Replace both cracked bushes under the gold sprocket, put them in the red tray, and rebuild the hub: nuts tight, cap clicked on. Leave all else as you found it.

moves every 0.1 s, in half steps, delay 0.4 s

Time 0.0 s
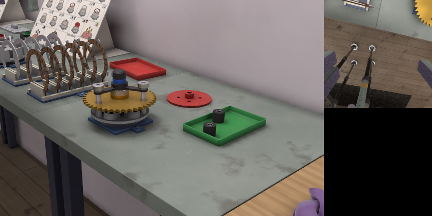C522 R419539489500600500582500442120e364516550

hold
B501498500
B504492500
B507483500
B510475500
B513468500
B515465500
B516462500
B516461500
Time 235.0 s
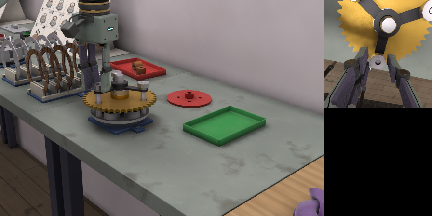C522 R465576475500600500588500452031e407524544

R500500500500376500500e497496501
R500500500500378500500e496494500
R500500500500380500500e500500500
R500500500500378500500e503508502
R500500500500378500500e502506501
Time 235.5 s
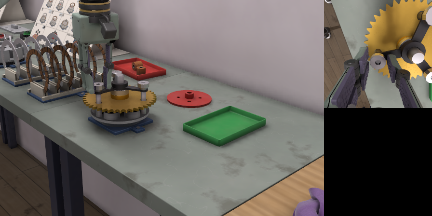C522 R465576475500600500587500549031e407524543

R500500500500376500500e500500500
R500500500501376498500e498496499
R500500500500376500500e498496499
R500500500500386500482e502504501
R500500500500426500500
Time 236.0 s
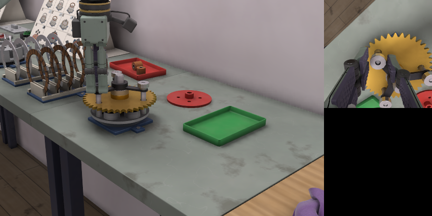C522 R465576475500600500484500599031e407525544

R500500500500472500500
Re502504501
hold
hold
hold
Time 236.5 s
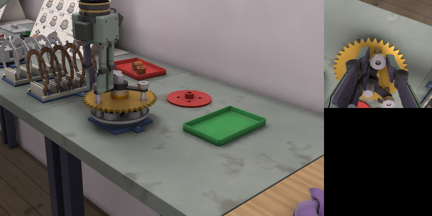C522 R465576475500600500413500550025e407524544

hold
R500500500500508500500
R500500500500550500500
R500500500500596500500
R500500500500618500500
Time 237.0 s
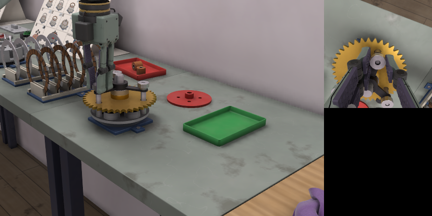C522 R465576475500600500413500549024e407525544

R500500500500622500500e514528504
R500500500500622500500e504508500
R500500500500622500500e503504499
R500500500500624500500e498496499
R498500499500622500500e498496499
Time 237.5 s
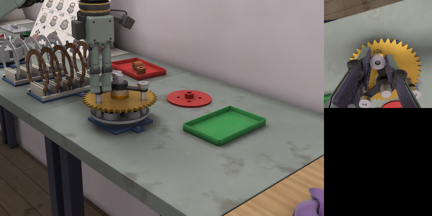C522 R465576475500600500464500593023e410532545

R498500499500620500500e500500500
R498500499500622500500e500500500
R498500499500622500500e500500500
R500500500500622500500e498496499
R500500500500624500500e498496499
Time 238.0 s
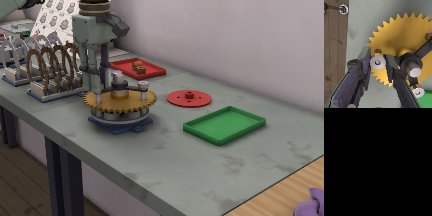C522 R465576475500600500560500580023e411533545

R500500500500624500500e503504499
R500500500500624500500e500500500
R500500500500622500500e504508500
R500500500500624500500e500500500
R500500500500622500500e497492498
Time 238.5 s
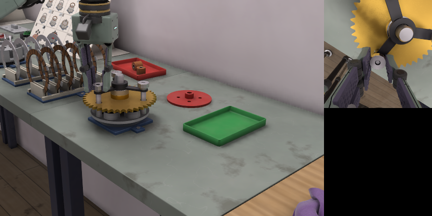C522 R465576475500600500598500482023e411533545

R500500500500622500500e500500500
R500500500500624500500e500498500
R500500500500622500500e506512502
R500500500500614500510
R500500500500574500507
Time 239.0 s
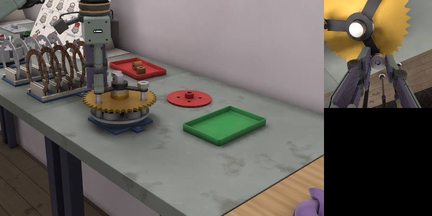C522 R465576475500600500526500403023e411533545

R500500500500528500500
hold
hold
hold
hold
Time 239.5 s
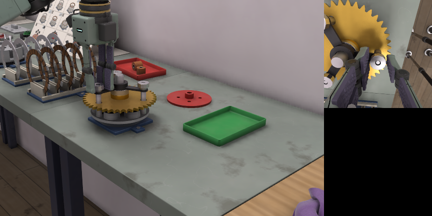C522 R465576475500600500433500426032e413538546

hold
R500498500500452500500
R500498500500402500500
R500498500500380500500e471440493
R500500500500380500500
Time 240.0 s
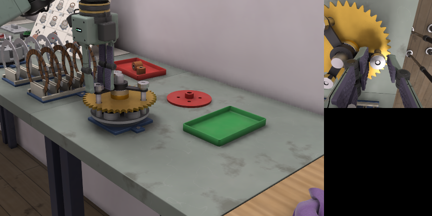C522 R465576475500600500432500426031e413538546

R500500500500382500500e479456492
R500500500500380500500e489478495
R500500500500384500500e499502502
R500500500500382500500e497500501
R500500500500382500500e497496501
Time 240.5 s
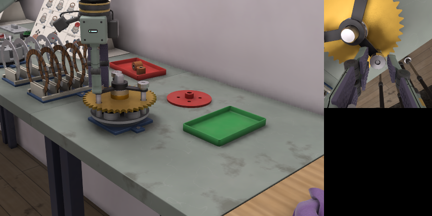C522 R465576475500600500503500400031e408527544

R500500500500378500500e502504501
R500500500500382500500e498496499
R500500500500384500500e498498499
R500498500500380500500e502504501
R500500500500380500500e498496499
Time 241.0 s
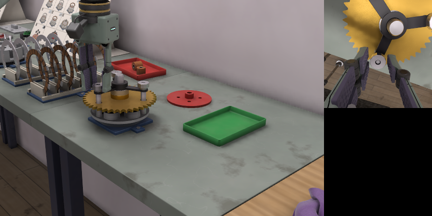C522 R465576475500600500595500468031e407524543

R500500500500380500500e500498500
R500500500500380500500e502506501
R500502500500380500500e502504501
R500500500500378500500e502504501
R500498500500380500500e500500500
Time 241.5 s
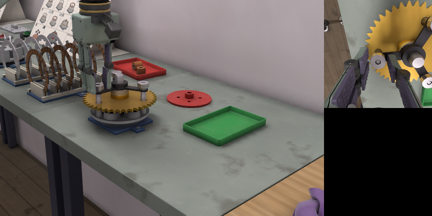C522 R465576475500600500580500560031e407524543

R500500500500390500482e498498499
R500500500500428500500
R500500500500472500500
hold
R500500500
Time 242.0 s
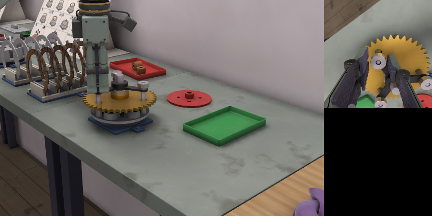C522 R465576475500600500474500597031e407525544

hold
hold
hold
R500500500500508500500
R500500500500548500500
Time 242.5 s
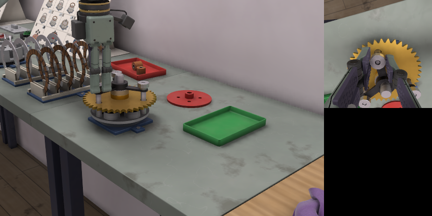C522 R465576475500600500454500589024e406524544

R500500500500592500500e525550509
R500500500500614500500
R500500500500620500500e517530504
R500500500500618500500e509514501
R500500500500618500500e501498498
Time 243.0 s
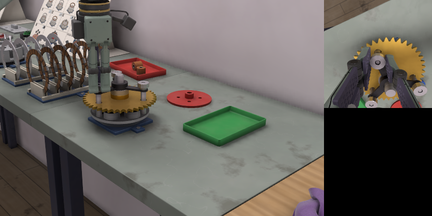C522 R465576475500600500467500594023e407526544

R500500500500620500500e500500500
R500500500500622500500e500500500
R500500500500622500500e500500500
R498500499500622500500e498496499
R498500499500618500500e498496499
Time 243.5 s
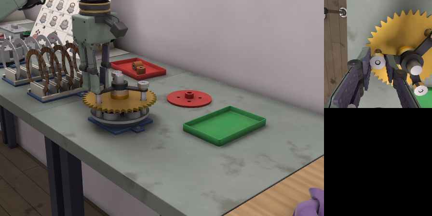C522 R465576475500600500574500568023e411534545

R498500499500618500500e497496501
R500500500500618500500e502504501
R500500500500618500500e501498498
R500500500500620500500e502504501
R500500500500620500500e499500502
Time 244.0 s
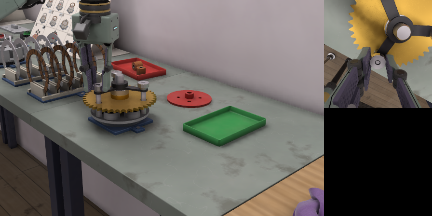C522 R465576475500600500593500464023e411533545

R500500500500622500500e500500500
R500500500500622500500e500502500
R500500500500620500500
R500502500500614500500
R500502500500574500500
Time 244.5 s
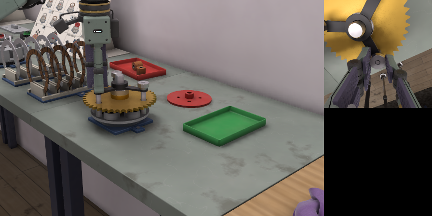C522 R465576475500600500513500401024e411533545

R500502500500530500500
hold
hold
R501502498500502500512
hold
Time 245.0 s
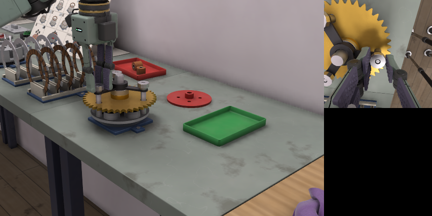C522 R465576475500600500434500425024e414539546

hold
hold
R500494500
R500468500
R503440507500496500514
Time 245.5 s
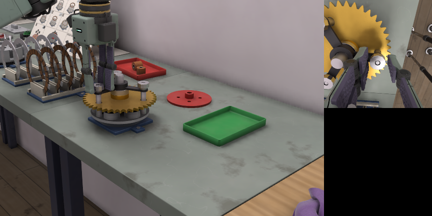C522 R465576475500600500432500426036e414540545

R516426534500484500500e483458496
R532434565500468500500
R544466592500450500500
R552498609500434500500
R552528612501428498500
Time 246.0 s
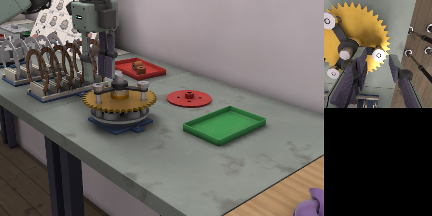C522 R465570476500600500433500426036e414537545

R552546609501424498500
R546566598503424499500
R538580581503428499500
R527586558501440498500
R516580531501458498500
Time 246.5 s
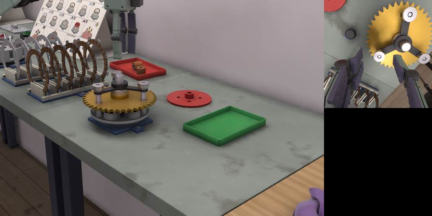C522 R478565502500600499482499402050e406533547

R507558512501478498500
R502534501
R500516500
hold
hold
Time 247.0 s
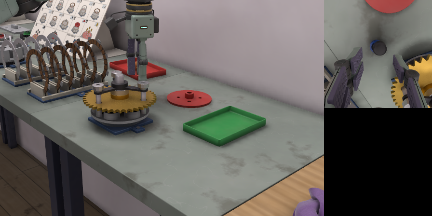C522 R485584518500600500533500406050e403540550

hold
R501516498500504500500
R501532498500506500500
R499550497
R498556499500502500500
R500538500
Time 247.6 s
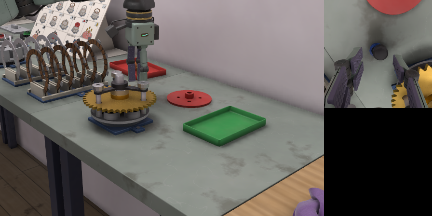C522 R485587518500600500534500406050e402542551

hold
hold
R500498500500500500468
R500500500
hold
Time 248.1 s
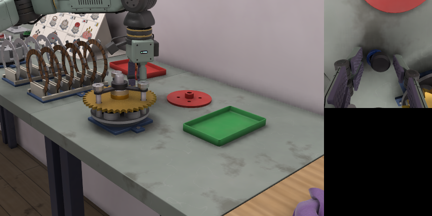C522 R485598518500600500531500405050e402547552

hold
hold
hold
hold
hold
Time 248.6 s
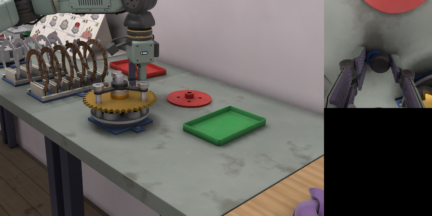C522 R485598518500600500531500405036e402547552

hold
hold
R500490500
R500474500
R499444494
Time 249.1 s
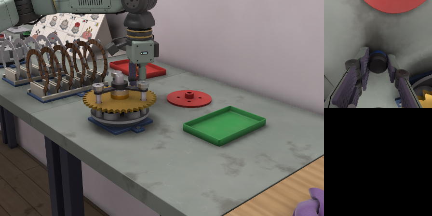C522 R485598518500600500531500405028e402547552

R496418488
R493404474
R487400456
R481412436
R477424421
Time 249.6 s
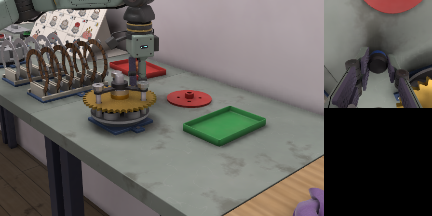C522 R485595518500600500531500405028e403544551

R473444409
R471464404
R475488416
R482506432e516484486
R490518463
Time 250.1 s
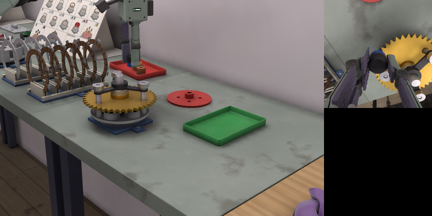C522 R482570506500600500531500405028e405531547

R494522487
R500516500
hold
hold
hold
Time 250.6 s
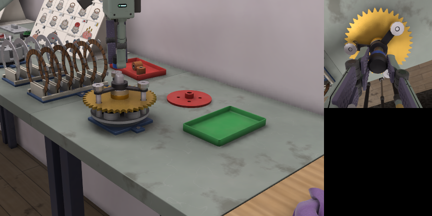C522 R476566485500600501531501405028e410525543

R500502500
R500508500
R500522500
R502534501
R502532501
R500524500
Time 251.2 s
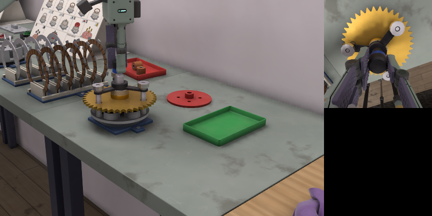C522 R476568485500600500531500405028e410526543

R500520500
R500524500
R500512500
R500500500
R500498500
